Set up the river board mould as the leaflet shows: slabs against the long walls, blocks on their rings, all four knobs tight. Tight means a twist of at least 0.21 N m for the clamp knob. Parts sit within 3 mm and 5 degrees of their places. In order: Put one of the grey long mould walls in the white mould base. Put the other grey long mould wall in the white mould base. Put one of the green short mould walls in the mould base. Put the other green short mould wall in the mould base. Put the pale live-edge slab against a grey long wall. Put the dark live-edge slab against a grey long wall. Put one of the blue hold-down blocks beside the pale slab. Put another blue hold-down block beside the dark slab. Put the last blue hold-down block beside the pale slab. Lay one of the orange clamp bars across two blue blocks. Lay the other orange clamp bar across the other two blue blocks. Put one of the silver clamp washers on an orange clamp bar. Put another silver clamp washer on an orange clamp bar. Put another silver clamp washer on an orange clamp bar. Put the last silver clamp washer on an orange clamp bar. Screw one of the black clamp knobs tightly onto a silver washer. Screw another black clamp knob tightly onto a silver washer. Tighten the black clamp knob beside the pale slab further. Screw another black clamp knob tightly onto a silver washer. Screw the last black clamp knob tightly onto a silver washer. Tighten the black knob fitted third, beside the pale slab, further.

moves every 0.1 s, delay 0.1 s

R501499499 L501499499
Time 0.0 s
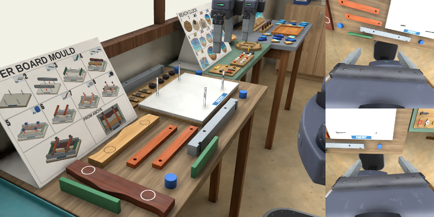C527 R578573532500600500540500592110e655499532 L542562459500600500540500592110e594498400

B504503498
B513510493
B526519487
B538527481
B545532478
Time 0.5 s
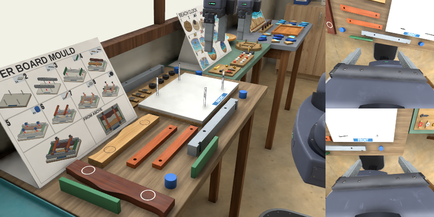C527 R572572532500600500542500591110e650499530 L534562459500600500542500591110e586498400

B549535476
R500500500 B546533477
L502499500 B540529480
B529522485
B516512492
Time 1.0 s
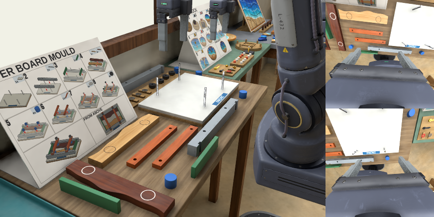C527 R550573533500600500549500587110e629499525 L507562463500600500549500587110e555498400

hold
hold
hold
hold
hold
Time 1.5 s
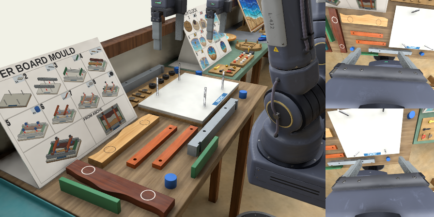C527 R549572533500600500550500587110e625499524 L505562464500600500550500587110e550498400

hold
R501499499
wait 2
R495503502501504501460
R488507505502509503460
R477514510503517505460
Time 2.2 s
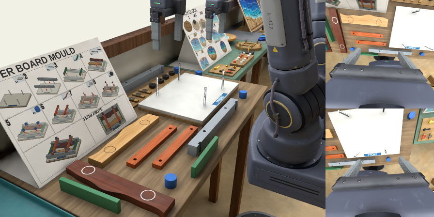C527 R548573533500600500551500586110e624499524 L505562464500600500550500587110e550498400

R468520514503524508500
R462523516503527510500
R459524518503529511460
R458524518502530512467
R459525518501530513500
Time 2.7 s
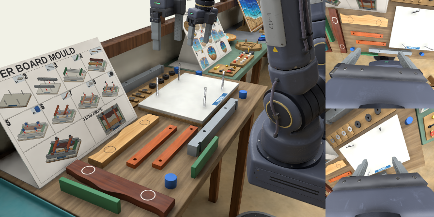C527 R531583540488599507581505559070e612501526 L505562464500600500550500587110e550498400

R459524518500529514500
R459524518500529514500
R458524519499529514500
R458524518497528515500
R459523518496528516500
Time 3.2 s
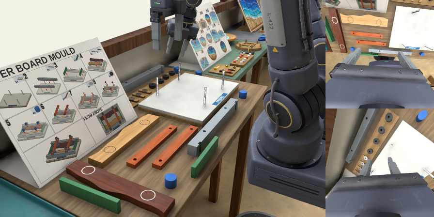C527 R510596549473595517596525512047e595506526 L505562464500600500550500587110e550498400

R459523518496528516500
R458523518495528517500
R461523517495525517500
R468522515496519513500
R477518511497512508500
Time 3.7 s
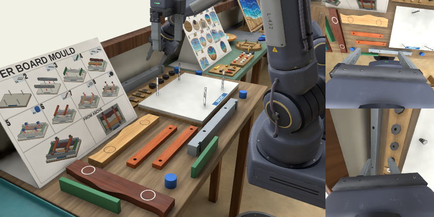C527 R489608558459587526580548465047e577516524 L505562464500600500550500587110e550498400

R488511507
R496505503500502502500
R499502501
hold
hold
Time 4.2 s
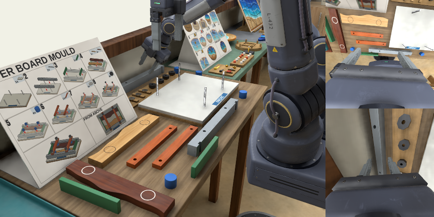C527 R482614562455585528572553455047e570522523 L505562464500600500550500587110e550498400

hold
hold
hold
R502498499
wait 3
R498504501
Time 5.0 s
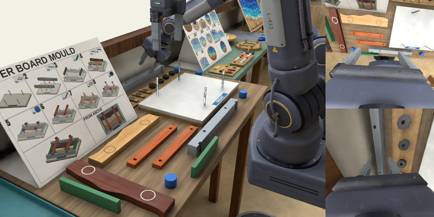C527 R482614562455585528572553455047e571521523 L505562464500600500550500587110e550498400

R496510503
R493517505
R491519507
R490520507
R490519507500499501492
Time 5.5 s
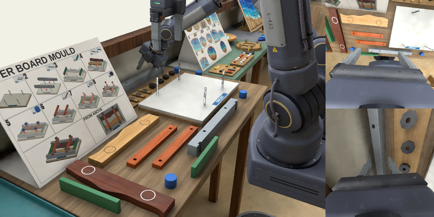C527 R478621564455585528572553455047e567526525 L505562464500600500550500587110e550498400

R493516505
R495512504500500500500
R498506501499500498500
R502503499498499496500
R505501497497498495500
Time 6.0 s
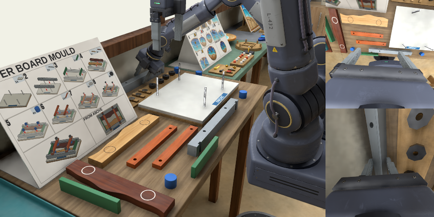C527 R475628566456586527573551455040e562533527 L505562464500600500550500587110e550498400

R507502496496498493500
R507503496496498493500
R506502497496498494500
hold
hold
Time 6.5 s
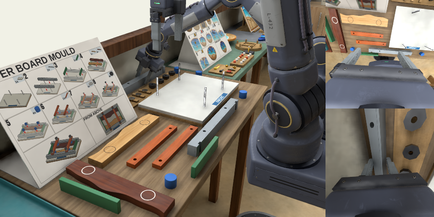C527 R477628565464591520579541455040e563535530 L505562464500600500550500587110e550498400

hold
R501500499500500500460
hold
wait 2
R501500500
hold
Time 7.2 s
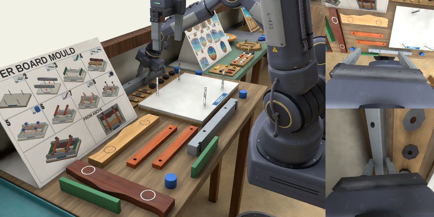C527 R478628564465591520579541455035e563535531 L505562464500600500550500587110e550498400

R501500500
R503495498500500500500e503497502
R508487495500500499500e507490501
R515474488498500496500
R522462480496500493500
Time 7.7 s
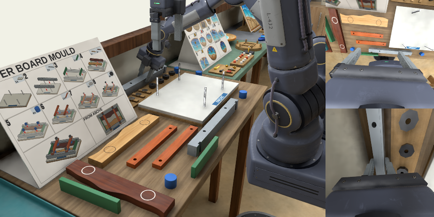C527 R480626563466592520580539454031e564533531 L505562464500600500550500587110e550498400

R527454474494500491500
R529454471494500490500
R529455472493500489500
R529457472493500489500
R524466477494500491500
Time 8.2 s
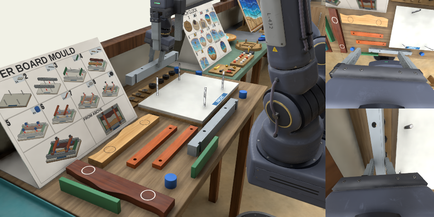C527 R492607552481597511584523451031e574520527 L505562464500600500550500587110e550498400

R517480484496500493500
R509492491
R503500497
R501503499
hold
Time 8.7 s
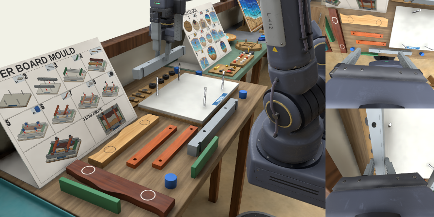C527 R499599545491599505586511450031e578516525 L505562464500600500550500587110e550498400

R501499500
hold
hold
R505499498501500502500
R509501495502500504500
R514501492503499506500
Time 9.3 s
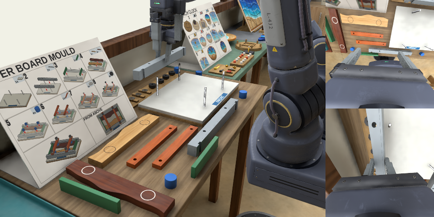C527 R500600544489599506586512450031e578515525 L505562464500600500550500587110e550498400

R515501491504499506500
R514501492504500505500
R512502493503500505500
R508501496
R504501499
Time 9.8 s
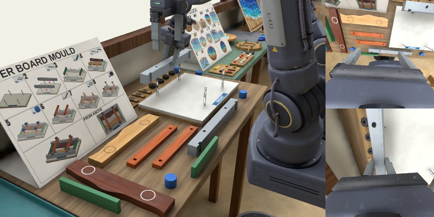C527 R507601541479597512585524452031e587508522 L505562464500600500550500587110e550498400

R501502500
R500503499
R501503499
R501504499
hold
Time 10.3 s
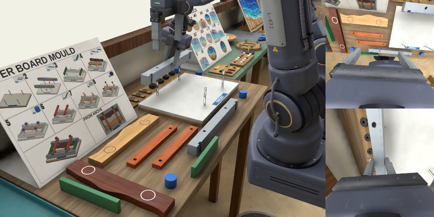C527 R507602541479597512584524452031e587508522 L505562464500600500550500587110e550498400

hold
R501501499
R501497499
R501495499
R501494499
hold
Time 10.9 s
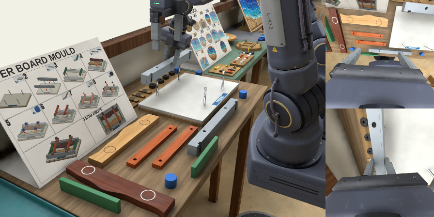C527 R507601541480597512585523452031e588508522 L505562464500600500550500587110e550498400

R501497500
hold
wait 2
R501498499500500499500
R501499499499500498500
R500500499
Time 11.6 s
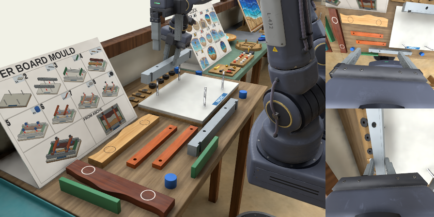C527 R507601541481597511585522452031e588508522 L505562464500600500550500587110e550498400

R501501500
R501501500
R501502500
R501503500
R501503500
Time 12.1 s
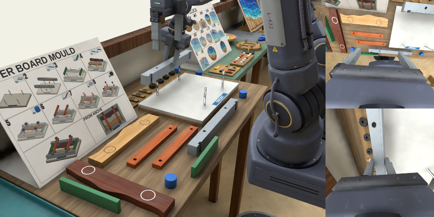C527 R507602541481598511585522452031e587509522 L505562464500600500550500587110e550498400

R501504500
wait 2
R501500500
R501496500
R502494500
R502493499
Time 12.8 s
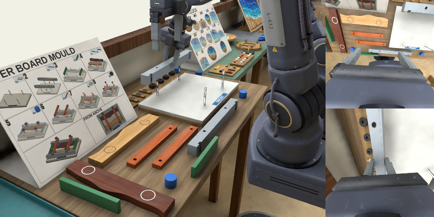C527 R507602541481598511585521452031e587509522 L505562464500600500550500587110e550498400

hold
hold
hold
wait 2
R501498499499500499500
R501498499499500498500
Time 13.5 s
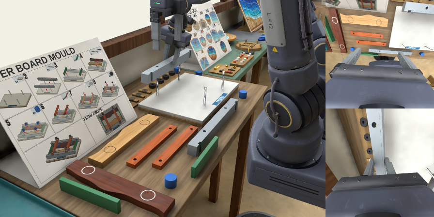C527 R507601541481598511585521452031e587508522 L505562464500600500550500587110e550498400

R500499499499500497500
R500499499499501497500
R501500499
R501501500
R501502500
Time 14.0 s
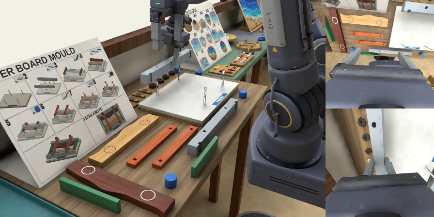C527 R507601540486599509585517451031e585509522 L505562464500600500550500587110e550498400

R501502500
R501502499
R501502499
hold
R501499500
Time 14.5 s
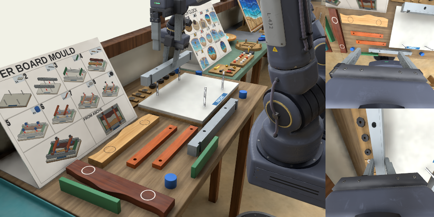C527 R507603540486599509585517451031e585510522 L505562464500600500550500587110e550498400

hold
hold
R501505499
R501513499
R501523500
R501529500
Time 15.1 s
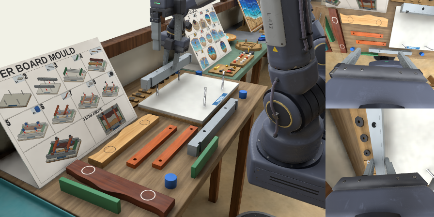C527 R507606540486599509585517451031e583511522 L505562464500600500550500587110e550498400

R501529500e488512507
R501526500
R500517500
R499510500
hold
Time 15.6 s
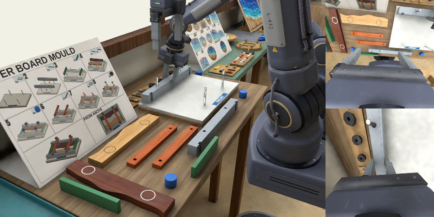C527 R507620540486599509586517451031e578516525 L505562464500600500550500587110e550498400

hold
hold
R500500500500500501515 L501503494
R500498500500500501505 L501507486
R501492500500500500500 L500514474
R503484498 L500520464
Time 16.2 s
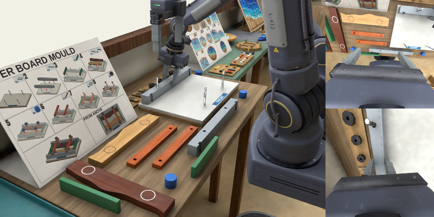C527 R507621540485599509586517451039e577516525 L505563461500600500550500587110e551498398

R507470492 L501524456
R512461484499500500495 L502525454
R518461473499500499500 L502526453
R522470464499500498500 L501525455
R524482457499500497500 L500525456
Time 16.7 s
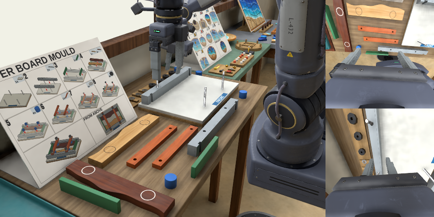C527 R511606534486599508586516451036e586508521 L505576440500600500550500587110e558498386

R526491452498500497500 L500525456
R526497451498500496500 L501520463
R526499450498500496500 L501516472
R525500450498500497500 L501508485
R526500449498500497500
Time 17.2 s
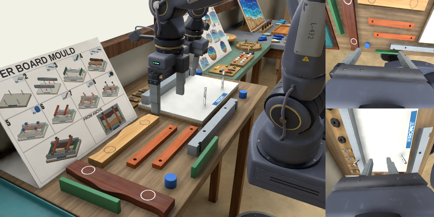C527 R524601511491599506586510451040e595502513 L505587420500600500550499587110e565499379

R525499450498500497500
R526499450497500497500
R526501450497501497500
R525504451498500497500
R522516457498500497500e492501486
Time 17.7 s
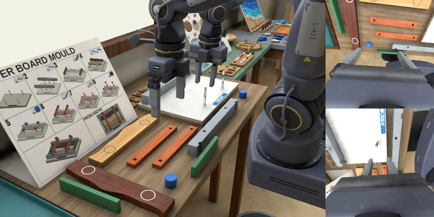C527 R537602485496600502586504450040e600498505 L505588419500600500550500587110e565499379

R519528465498500497500e483505486
R513533478e480507487
R506528489e482507489
R502518497
R501509500
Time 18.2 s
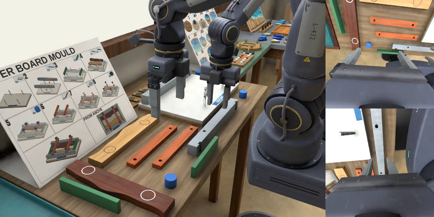C527 R544614470500600500586500450040e593501498 L505588419500600500550500587110e565499379

R501503501
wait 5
L502499500
hold
L502498500
hold
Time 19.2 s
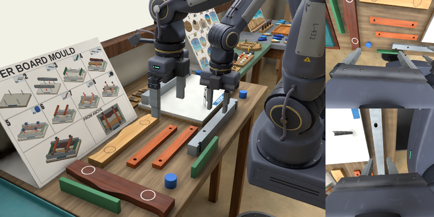C527 R544617470500600500587500450040e591501497 L505588419500600500550500587110e565499379

hold
R501507501
R502515501
R502522502
R502525501
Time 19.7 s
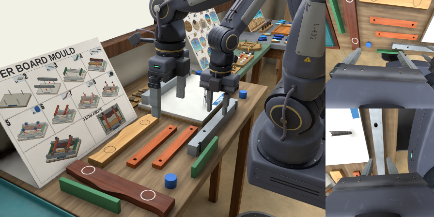C527 R544619470500600500587500450040e589502496 L505588419500600500550500587110e565499379

R502523501
R502518500500500500460
R501509500
R501503500
hold
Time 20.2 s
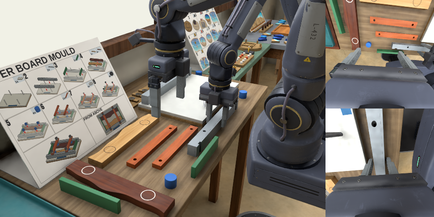C527 R545630470501600500587500450040e582506493 L505588419500600500550500587110e565499379

hold
hold
R501498500
R501491500
R501480500
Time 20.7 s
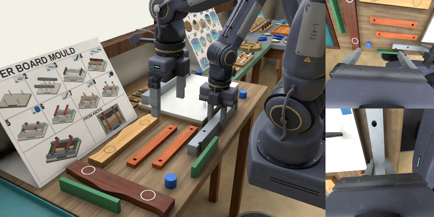C527 R545630470501600500587500450029e582506493 L505588419500600500550500587110e565499379

R501463500
R501450501
R500443503500495501500
R500446507500489500500e532489523
R498458514500479500500
